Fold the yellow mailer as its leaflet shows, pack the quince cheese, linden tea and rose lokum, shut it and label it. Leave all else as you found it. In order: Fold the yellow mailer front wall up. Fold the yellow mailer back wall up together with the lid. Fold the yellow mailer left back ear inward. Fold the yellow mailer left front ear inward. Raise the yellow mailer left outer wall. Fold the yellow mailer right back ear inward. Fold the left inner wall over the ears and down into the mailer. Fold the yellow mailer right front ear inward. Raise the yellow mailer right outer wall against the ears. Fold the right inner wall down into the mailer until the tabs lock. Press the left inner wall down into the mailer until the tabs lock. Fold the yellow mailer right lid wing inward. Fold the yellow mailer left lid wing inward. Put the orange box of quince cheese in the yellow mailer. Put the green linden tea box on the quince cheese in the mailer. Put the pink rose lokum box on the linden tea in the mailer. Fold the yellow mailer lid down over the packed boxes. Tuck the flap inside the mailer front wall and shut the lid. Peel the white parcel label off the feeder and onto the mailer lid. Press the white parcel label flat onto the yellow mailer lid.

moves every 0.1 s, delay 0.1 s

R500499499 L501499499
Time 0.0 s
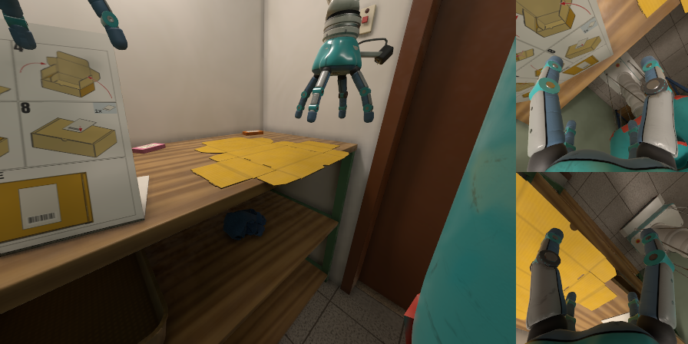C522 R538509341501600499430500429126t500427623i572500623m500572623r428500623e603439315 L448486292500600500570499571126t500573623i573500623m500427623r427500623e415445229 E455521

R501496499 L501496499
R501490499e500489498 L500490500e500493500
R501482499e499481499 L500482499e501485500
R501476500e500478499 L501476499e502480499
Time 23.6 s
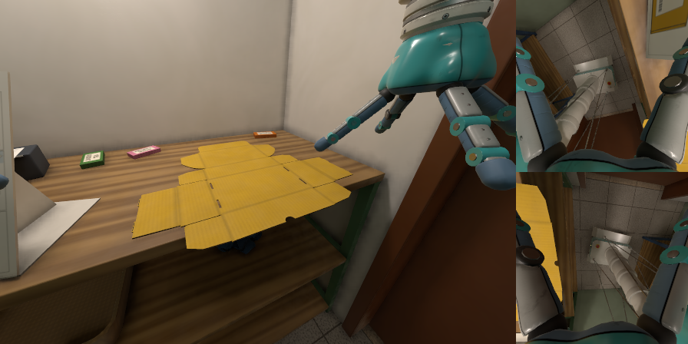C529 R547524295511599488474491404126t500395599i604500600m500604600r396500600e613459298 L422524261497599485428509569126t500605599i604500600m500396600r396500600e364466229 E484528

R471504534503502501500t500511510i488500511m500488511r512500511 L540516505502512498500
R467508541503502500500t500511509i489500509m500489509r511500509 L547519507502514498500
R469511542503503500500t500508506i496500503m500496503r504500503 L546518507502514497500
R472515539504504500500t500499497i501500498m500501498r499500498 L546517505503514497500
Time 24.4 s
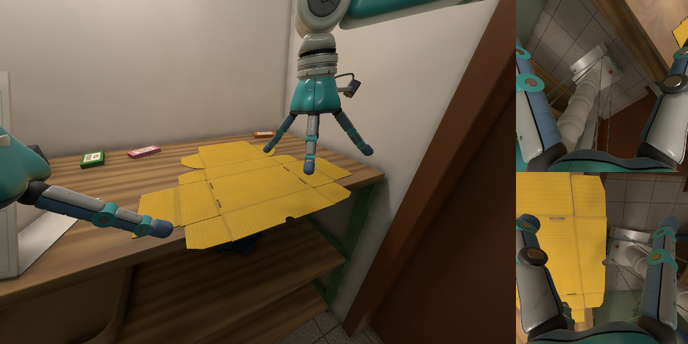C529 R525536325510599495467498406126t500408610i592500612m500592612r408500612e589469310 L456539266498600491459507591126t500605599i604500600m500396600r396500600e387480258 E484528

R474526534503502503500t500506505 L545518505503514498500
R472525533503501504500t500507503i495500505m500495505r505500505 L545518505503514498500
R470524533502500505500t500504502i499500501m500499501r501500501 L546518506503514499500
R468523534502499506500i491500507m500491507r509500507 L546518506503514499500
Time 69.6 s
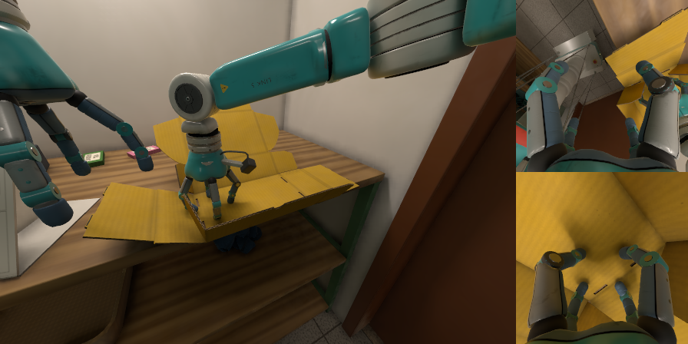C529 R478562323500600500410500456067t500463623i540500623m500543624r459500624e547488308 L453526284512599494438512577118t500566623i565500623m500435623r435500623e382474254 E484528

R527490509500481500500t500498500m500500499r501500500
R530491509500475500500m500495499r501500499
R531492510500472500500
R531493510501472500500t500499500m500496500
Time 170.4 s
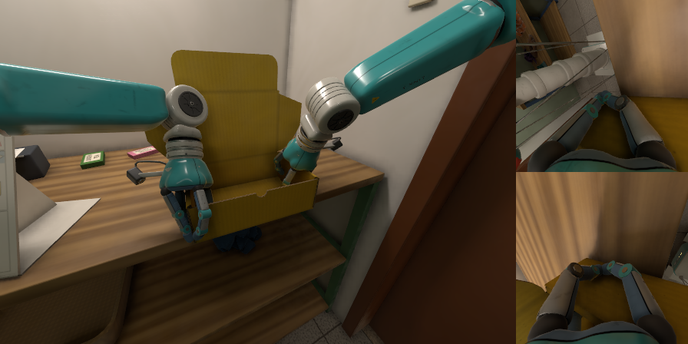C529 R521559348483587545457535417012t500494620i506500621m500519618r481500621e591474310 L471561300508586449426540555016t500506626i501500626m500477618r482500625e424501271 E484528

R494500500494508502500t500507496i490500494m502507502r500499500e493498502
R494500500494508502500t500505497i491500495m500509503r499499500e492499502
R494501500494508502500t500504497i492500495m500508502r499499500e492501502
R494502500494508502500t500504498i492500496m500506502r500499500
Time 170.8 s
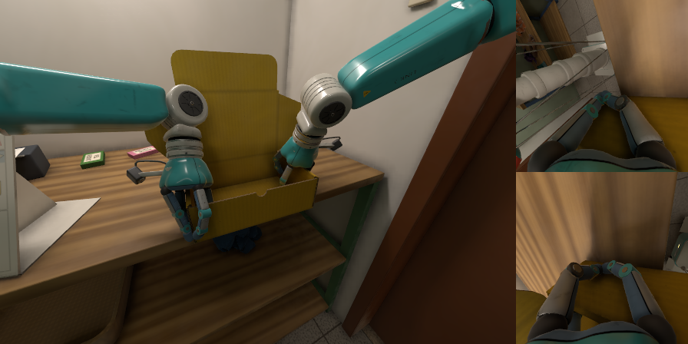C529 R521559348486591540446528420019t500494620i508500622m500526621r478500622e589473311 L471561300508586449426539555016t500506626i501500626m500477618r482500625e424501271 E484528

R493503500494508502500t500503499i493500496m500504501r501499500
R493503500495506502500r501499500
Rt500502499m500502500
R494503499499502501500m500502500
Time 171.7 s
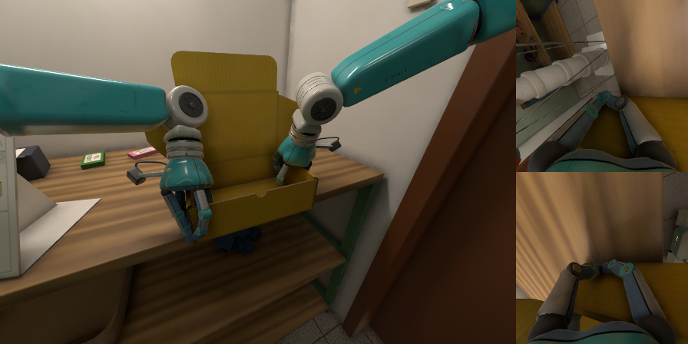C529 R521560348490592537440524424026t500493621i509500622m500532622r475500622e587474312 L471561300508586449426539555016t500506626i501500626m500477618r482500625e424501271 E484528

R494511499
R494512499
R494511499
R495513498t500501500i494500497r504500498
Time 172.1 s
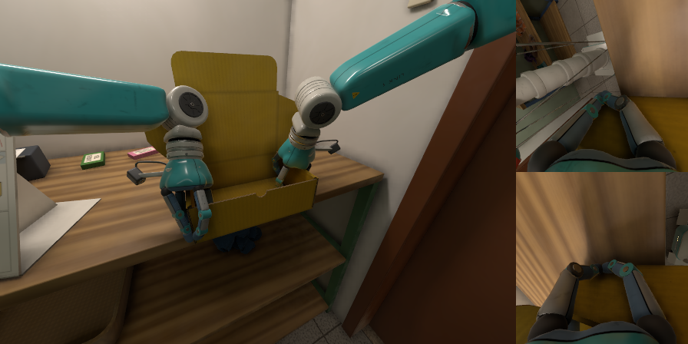C529 R521561349490592537439524425026t500493621i509500622m500533622r474500622e586475312 L471561301508586450426539555016t500506626i501500626m500477618r482500625e424501271 E484528

R495515498
R495516498
R495516498t500501500i494500498
hold
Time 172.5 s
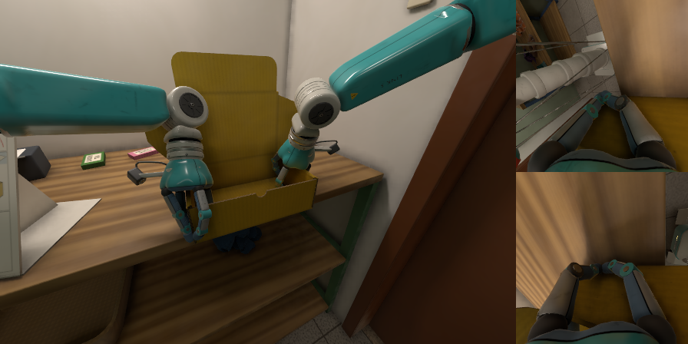C529 R521562349490593536439523424027t500493621i509500622m500533622r473500622e586475312 L471561301508586450426539555015t500506626i501500626m500477618r482500625e424501271 E484528

R495517498r505500500
hold
hold
L499501492496500501500t500480487i474500482m500499500r504500500
L499490488497499501500t500496498i494500497m500499500r501500500
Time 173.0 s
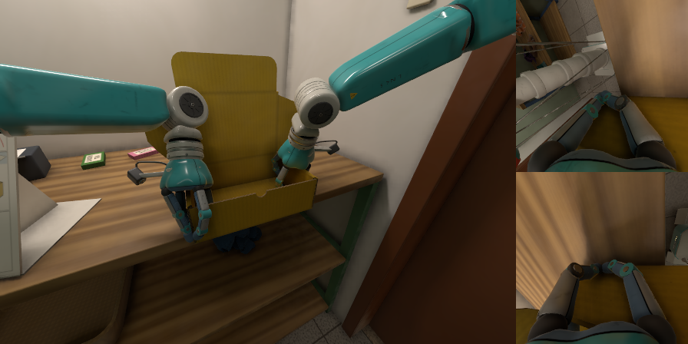C529 R521562348490593535439522424026t500493622i509500622m500532622r473500622e586475312 L470560300508586449426539554015t500507626i500500625m500478618r480500626e423501271 E484528

Rt500502499i492500497m500499500r506500498 L499487491498498501500t500503500i503500499r501500499
L500488496500498500500t500504500i507500499m500497501r502500498
L501489499501497499500t500504499i510500500m500496500r502500497
L500490500502496498500t500506499i510500499m500493502r501500498
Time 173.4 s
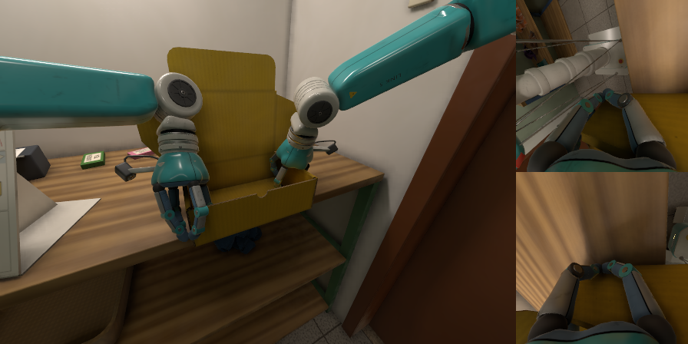C529 R520562348488593534440521423025t500493622i508500622m500531621r472500622e586475312 L471556297510586450424539552022t500511626i502500624m500476618r475500627e419500270 E484528

L500490500503496498500t500516498i521500499m500483503r495500496
L501489501504495498500t500521498i526500499m500474504r487500495
L501489502505494497500t500521498i530500499m500469503r478500494
L500490502504494497500t500520499i525500500m500474502r476500495
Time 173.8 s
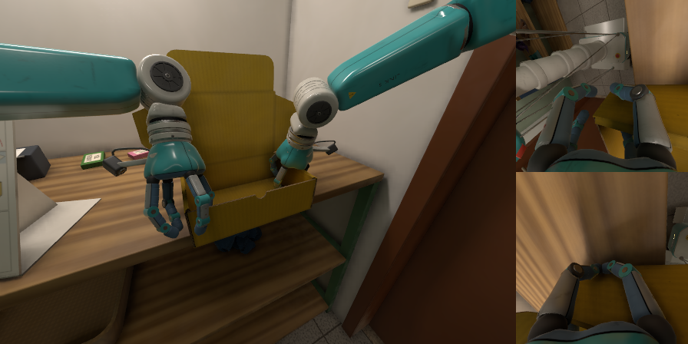C529 R520562348489593534440521423025t500493622i507500622m500531621r471500622e585475312 L471551297517589458421538549065t500531624i527500623m500452623r463500622e412499268 E484528

L500490502503494498500t500513499m500486500r480500496
L501490502503494498500m500496500r486500498
L501490503504493498500t500502500i503500500m500503500
L501491504504493498500m500505500r498500501
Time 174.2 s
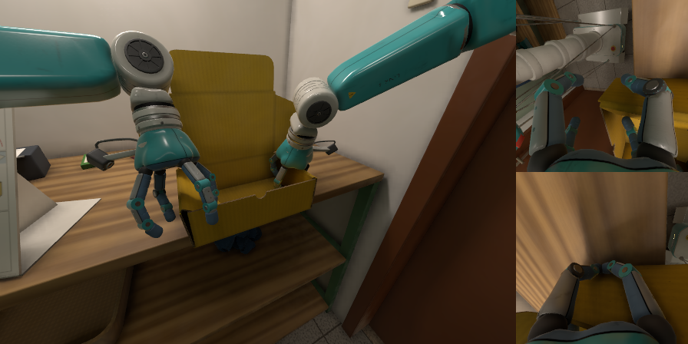C529 R520562348489593534440521423025t500493622i507500622m500531621r471500622e586475312 L472547297523590464419538544091t500544623i542500623m500439623r444500619e408499267 E484528

L500493504504494498500t500499500m500507500r504500502
L500494505504494498500m500507500r508500504
L499496508505494498500m500507500r509500503
L498498510506494499500m500507500r507500502
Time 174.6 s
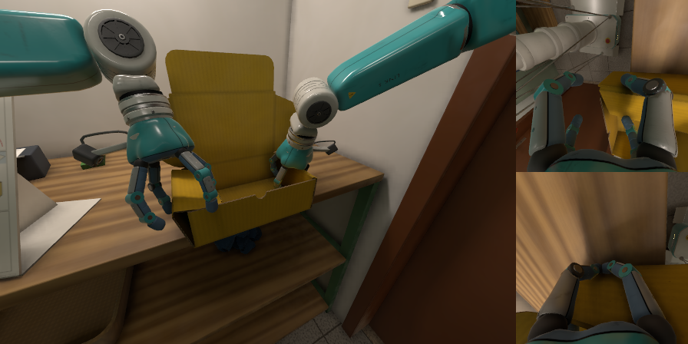C529 R520562348489593534440521423025t500493622i507500622m500531621r471500622e586475312 L472544299529592473416538538084t500543623i543500623m500446623r447500622e404498266 E484528

L497499513507494500500t500501500r507500501
L496499515508495501500m500504500r506500501e494494499
L496499516510497502500m500505500r505500500
L496499517511498504500
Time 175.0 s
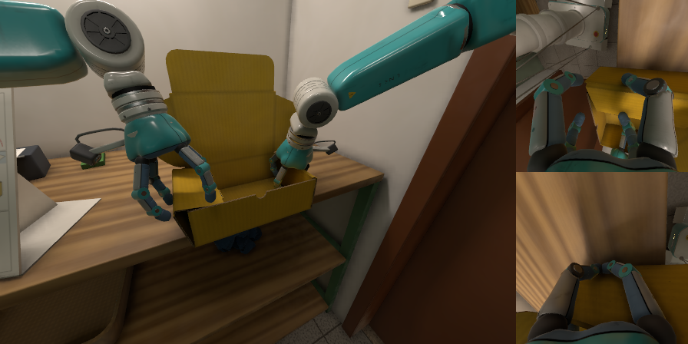C529 R520562348489593534440521423025t500493622i507500622m500531621r471500622e586475312 L470544306530595489412532536079t500544623i543500623m500453623r455500623e400496265 E484528

L496500517512498505500t500499500i499500500m500501500r501500500
L496501516513498505500t500492499i488500498m500510499r511500499
L496502516514498506500t500486498i480500496m500518497r519500497
L496504516515498507500i483500496m500516497r517500497
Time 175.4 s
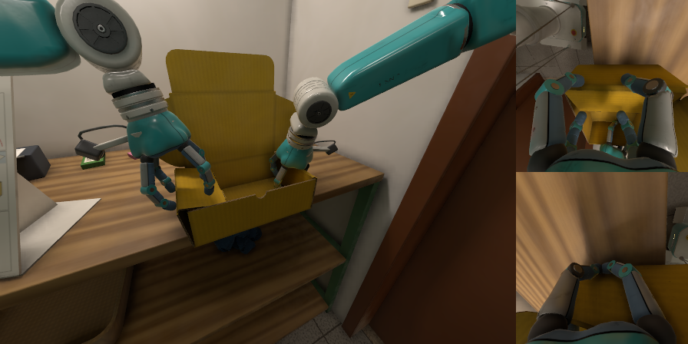C529 R520562348489593534440521423025t500493622i507500622m500531621r471500622e586475312 L468544313522597508409517538063t500538623i535500622m500462623r464500622e400494265 E484528

L496505515515498507500t500490499i487500498m500511498r511500498
L496506513515498506500t500506501i511500502m500493502r490500502
L496507512516498506500t500512502i519500503m500486503r484500503
L496509511516498506500i521500502m500484502r485500502
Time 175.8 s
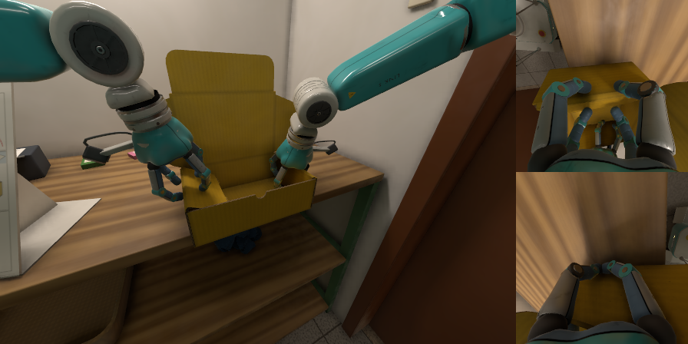C529 R520562348489593534440521423025t500493622i507500622m500531621r472500622e586475312 L466546318513595529407501538053t500534622i532500622m500467622r469500622e399494265 E484528

L497511509516498506500i516500500m500487500
L497510507514498506500i503500500
L498506505508499504500i497500500m500495500
Li494500500m500499500
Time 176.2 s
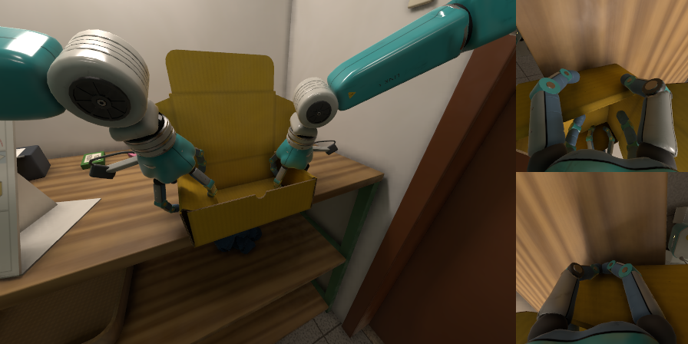C529 R520562348489593534440521423025t500493622i507500622m500531621r471500622e585475312 L465550322504587549407485534077t500543624i548500623m500452623r458500623e399496264 E484528

Lm500501501
L500501501500500500500m500503500
Lm500504500
Lm500505500
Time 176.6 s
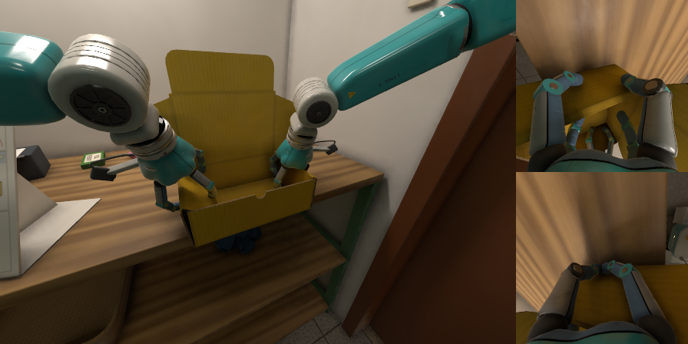C529 R520562348489593534440521423025t500493622i507500622m500531621r471500622e585475312 L465550322503586550407484533078t500543624i543500623m500452623r457500623e399497264 E484528

L499501502500499501500t500495500i496500500m500504500r504500500
L497506503502498502500i495500500m500505500r505500500
L495511504504497503500t500495500i495500500m500505500r505500500
L495512503503497503500t500494500i495500500m500505500r505500500
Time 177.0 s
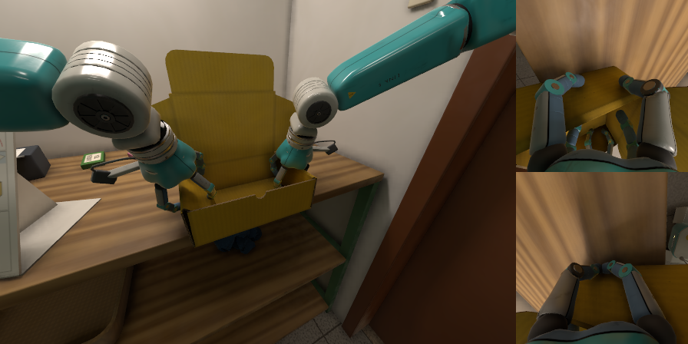C529 R520562348489593534440521423025t500493622i507500622m500531621r472500622e585475312 L464553322500585553407481530071t500538624i539500623m500454623r461500623e399498263 E484528

L497508503t500494500i495500500m500505500r505500500
L498506502499499502500t500494500i495500500m500505500r505500500
L499505501t500494500i495500500m500499500r505500500
L499504501498500502500t500494500i495500500m500499500r505500500
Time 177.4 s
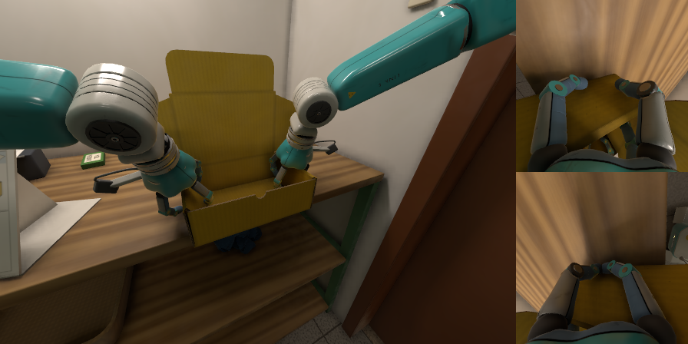C529 R520562348489593534440521423025t500493622i507500622m500531621r472500622e586475312 L463555323497584553407478528062t500532624i535500623m500458623r466500623e400500263 E484528

L499503501498499503500t500494500i495500500r505500500
L499502502498499504500t500494500i495500500r505500500
L499503502498499504500t500494500i495500500r505500500
L499503501498499504500t500494500i495500500r500500499
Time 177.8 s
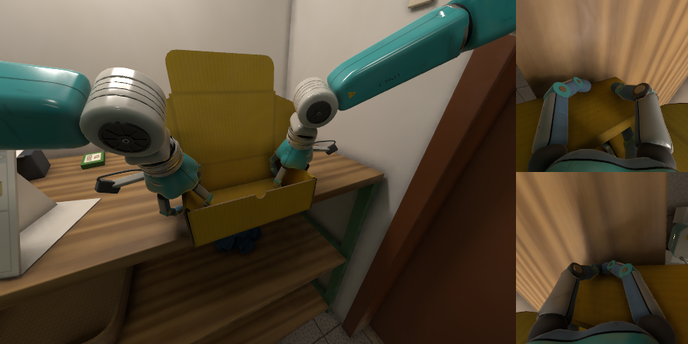C529 R520562348489593534440521423025t500493622i507500622m500531621r471500622e585475312 L462557322492586551407474528055t500524624i529500623m500456623r470500623e402499265 E484528

L498503501498499504500t500494500i495500500r499500500
L498502501498499503500t500494500i495500500
L499502501498499503500t500494500i495500500
L499502501498499504500t500494499i495500500
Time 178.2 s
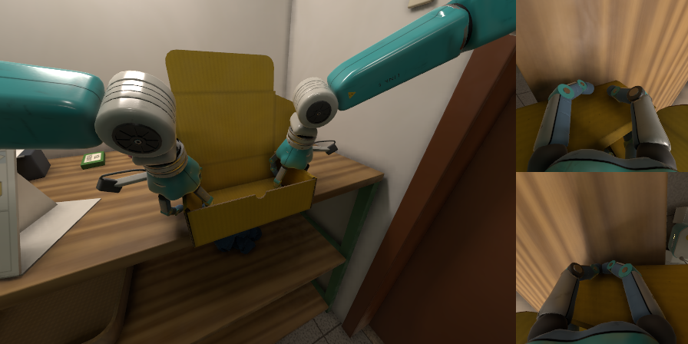C529 R520562348489593534440521423025t500493622i507500622m500531621r472500622e585475312 L461557322486586549408470527048t500517624i523500623m500456623r468500623e405499266 E484528

L499503501498499504500t500494500i495500500
L499503501498498504500t500494500i495500500
L500502501498498504500t500495500i495500500
L501502501t500494500i494500500
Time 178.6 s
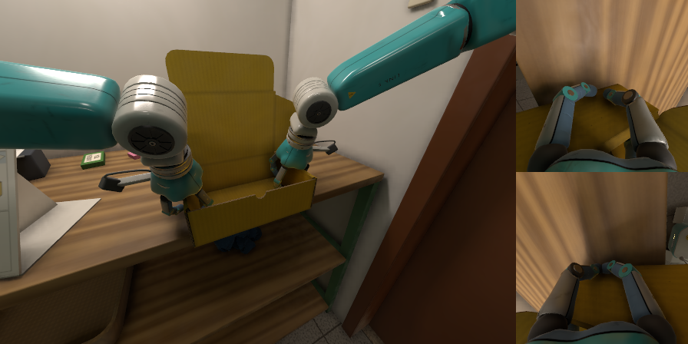C529 R520562348489593534440521423025t500493622i507500622m500531621r472500622e585475312 L461559322480587546410465526041t500511624i518500623m500456623r468500624e408499267 E484528

L501502501499500501500t500499500i494500500
L502502501i494500500
L503502501i494500499
Li494500499
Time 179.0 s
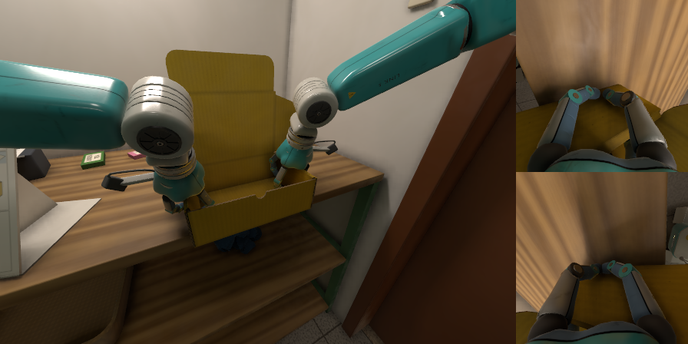C529 R520562348489593534440521423025t500493622i507500622m500531621r472500622e586475312 L461559322479587545410465526041t500511625i513500624m500457623r467500624e409499268 E484528

Lt500492496i493500496m500507499r508500497
Lt500483490i481500488m500521496r521500492
Lt500476484i472500478m500533490r532500485
Lt500477483i472500477m500531488r530500485
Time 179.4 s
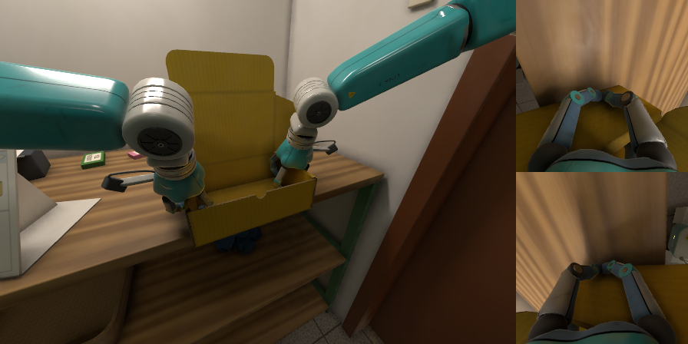C529 R520562348489593534440521423025t500493622i507500622m500531621r471500622e586475312 L461559322478587545410464526019t500506622i506500621m500474620r479500620e409499268 E484528

Lt500478484i473500478m500520491r523500489
Lt500479486i473500479m500511496r520501490
Lr520501490
Lr520501490
L505499501m501511494r520502489
Lm501512494r520502489
L505498501m501512494r520503489
Lt501479485m502512494r520503489
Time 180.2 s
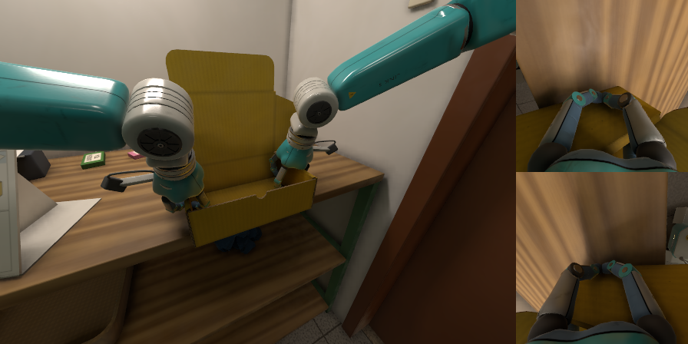C529 R520562348489593534440521423025t500493622i507500622m500531621r472500622e586475312 L461559322478587545410464526011t500505622i506500621m500481618r481500620e409499268 E484528

L504498501t501479485m502512494r520504490
L504497501t501479485m502512494r519504490
Lt501479485m502512494r519505490
Lt501479485m503512494r519505490
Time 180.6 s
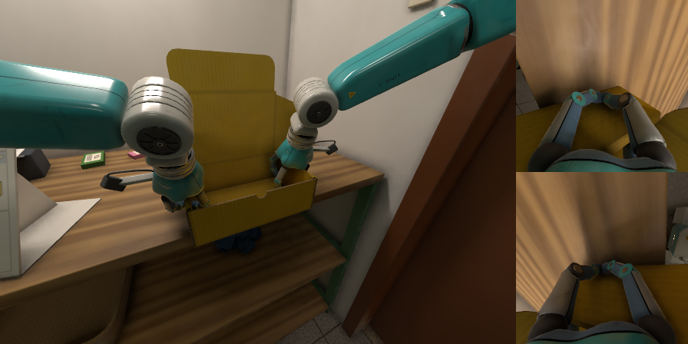C529 R520562348489593534440521423025t500493622i508500622m500531621r472500622e586475312 L461559322478587545410464526011t500505622i506500621m500481618r481500620e409499268 E484528

Lt501479485m503512493r519506489
Lt501479485m503513493r519506489
Lt501479485m503513493r519507490
L504499501500500499500t501481487i475500481m504509495r515507492
L504499501499497497500t501485491i481500487m504503498r509508496
L504500502498494495500t501488493i485500491m504498500r503508499
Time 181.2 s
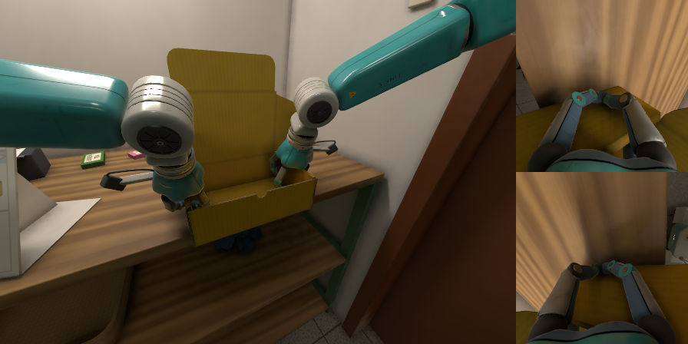C529 R520562348489593534440521423025t500493622i507500622m500531621r472500622e586475312 L461559322478587545410464525011t500505622i506500621m500481618r481500620e409498268 E484528

L504501503497493495500t501490495i487500493m504495502r501507500
L504501503497492495500t501492495i489500494m504492502r499505500
L505501503497492494500t502492496i490500494m500493503r498505501
L504502504497492494500t501493496i490500494m500494502r498504501
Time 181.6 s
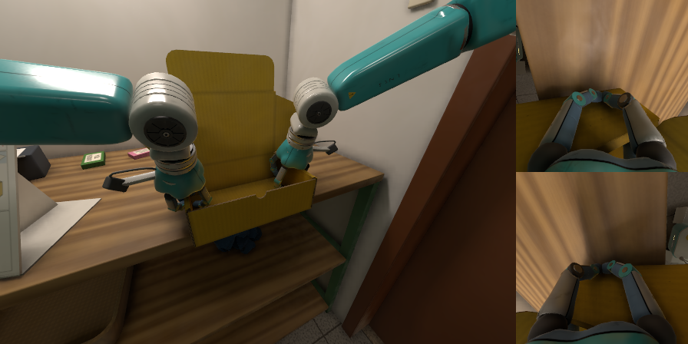C529 R520562348489593534440521423025t500493622i507500622m500531621r472500622e586475312 L461559322479590539406471516017t500506623i507500622m500476620r478500621e410500268 E484528

L505502504497492495500t501494497i491500495m500495502r499503501
L505503504497492495500i492500496r501503500
L505503504498495496500m500497501r502503500
Lm500498500r503503499
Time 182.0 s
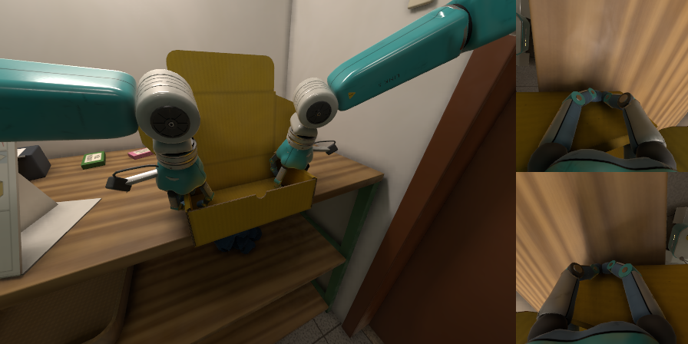C529 R520562348489593534440521423025t500493622i507500622m500531621r472500622e586475312 L461559322480592533403476507023t500506623i508500622m500470622r475500622e411501268 E484528

Lm500498500r503502499
Lr502502499
Lr502502500
L505506504r502502500
L505509504t500495497r502501500
L505511503i494500497r504500499
